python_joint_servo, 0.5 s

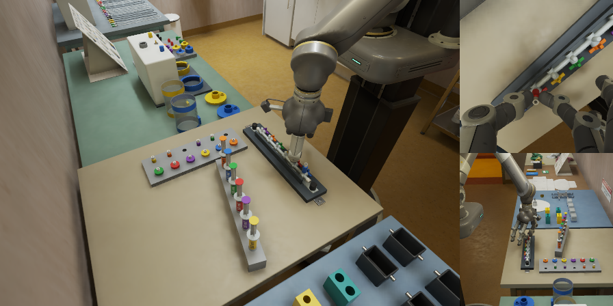R joints -80 45 -55 131 54 46 91, 398 203 84, 0 0 -100, -62 -78 0, 7, tips 0 -16 175, 30 94 176, 0 14 178, -30 95 176. Torso joints 870. Base. Camera 727 634 599, -22 -68 -70, -94 34 -4
arm.servo_j([-1.400, 0.788, -0.965, 2.291, 0.943, 0.803, 1.595])
arm.gripper.move(0.007)
arm.move_thumb(0.000, -0.016, 0.175)
arm.move_index(0.030, 0.094, 0.176)
arm.move_middle(0.000, 0.014, 0.178)
arm.move_ring(-0.030, 0.095, 0.176)
torso.move(0.870)
base.move(0.000, 0.000, 0.000)

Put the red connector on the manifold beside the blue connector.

arm.servo_j([-1.245, 0.636, -0.781, 2.292, 0.754, 0.646, 0.923])
arm.gripper.move(0.013)
arm.move_thumb(0.000, -0.019, 0.175)
arm.move_index(0.030, 0.098, 0.175)
arm.move_middle(0.000, 0.018, 0.178)
arm.move_ring(-0.030, 0.098, 0.175)
